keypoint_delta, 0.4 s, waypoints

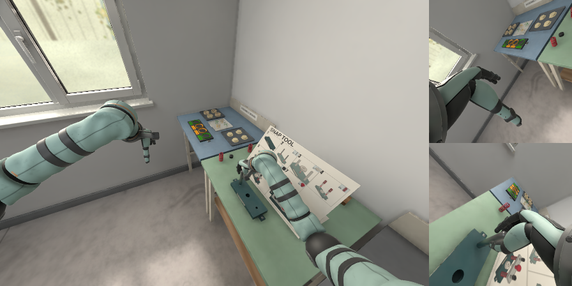R 139 551 469, 0 100 3, -42 -3 91, 20, tips 13 23 104, 18 55 106, 3 56 105. L -229 341 397, 0 100 0, 15 0 -99, 81, tips 13 10 103, 18 -89 104, 3 -90 105. Base. Camera 1455, 1 61 79, 100 -1 0

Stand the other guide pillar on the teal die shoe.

R500498500502500496498500505t500497500i499503500m500502500 L500500500 B500500500
